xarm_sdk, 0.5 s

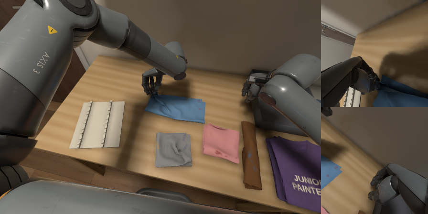R 528 -276 132, -8 0 -100, 99 -8 -8, 16, tips 17 31 124, 25 63 125, 6 63 125, -14 63 121. L 577 112 48, -40 5 -91, -54 -82 19, 0, tips 17 -38 124, 24 -51 125, 6 -48 125, -13 -48 121. Base. Head 8 55. Camera 122 10 580, 57 8 -82, 14 -99 0
right.set_servo_cartesian([528.1, -276.3, 132.4, -175.3, 0.1, 85.2])
right.set_gripper_position(145)
right.move_thumb(16.7, 30.5, 124.0)
right.move_index(25.0, 63.5, 124.9)
right.move_middle(5.6, 63.3, 124.8)
right.move_ring(-14.0, 63.2, 121.0)
left.set_servo_cartesian([577.2, 112.1, 48.2, 168.1, 20.9, -37.8])
left.set_gripper_position(0)
left.move_thumb(16.9, -37.9, 124.1)
left.move_index(23.8, -50.9, 125.1)
left.move_middle(5.6, -47.8, 124.6)
left.move_ring(-12.6, -47.7, 121.2)
base.move(0.0, 0.0, 0.0)
head.move(7.9, 55.1)

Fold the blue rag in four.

right.set_servo_cartesian([528.3, -276.3, 133.2, -175.3, 0.1, 85.2])
right.set_gripper_position(144)
right.move_thumb(16.8, 30.6, 124.0)
right.move_index(24.8, 63.4, 124.9)
right.move_middle(5.6, 63.2, 124.9)
right.move_ring(-14.4, 63.2, 120.9)
left.set_servo_cartesian([578.8, 116.5, 51.5, 173.2, 23.1, -21.9])
left.move_thumb(18.7, -55.3, 117.6)
left.move_index(22.7, -40.6, 121.3)
left.move_middle(5.6, -43.0, 122.2)
left.move_ring(-12.2, -47.7, 121.3)
